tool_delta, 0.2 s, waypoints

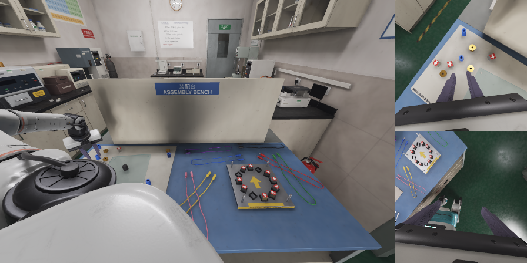R 310 50 -65, 0 100 0, 59 0 -81, 128. L -560 488 534, -24 94 26, 73 0 68, 33. Base. Head 54 32. Camera 575, 0 53 85, 100 0 0

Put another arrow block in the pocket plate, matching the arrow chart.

R500500500500500500500 L533471518504502491500 B500500500
